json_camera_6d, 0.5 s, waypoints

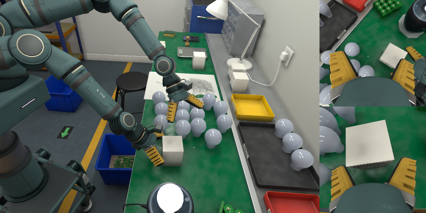R 8 167 782, 69 56 46, -1 64 -77, 87. L 99 33 750, 40 91 8, -88 40 -24, 87. Camera 1430, 2 -77 -64
{"right": {"position": [0.008, 0.167, 0.782], "rotation": [0.725, -0.527, -0.444, -0.006, 0.640, -0.769], "gripper": 0.087}, "left": {"position": [0.099, 0.033, 0.750], "rotation": [0.252, -0.030, -0.967, -0.883, 0.403, -0.242], "gripper": 0.087}}

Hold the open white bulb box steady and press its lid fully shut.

{"right": {"position": [-0.039, 0.127, 0.751], "rotation": [0.724, -0.527, -0.445, -0.006, 0.641, -0.768], "gripper": 0.087}, "left": {"position": [0.104, 0.006, 0.755], "rotation": [0.252, -0.031, -0.967, -0.884, 0.400, -0.242], "gripper": 0.087}}
